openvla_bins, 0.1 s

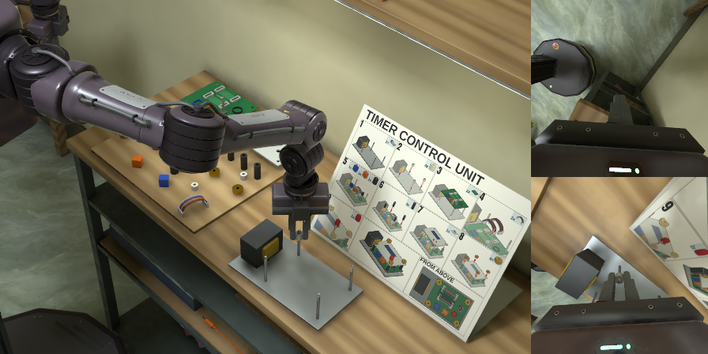R 69 114 1727, 0 75 67, 100 -1 0, 15. L -525 -299 2100, 0 75 66, 35 -62 70, 0. Base. Camera 1307, 0 -75 -66

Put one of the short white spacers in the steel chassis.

128 134 133 128 128 128 0 128 128 128 128 128 128 0 128 128 128
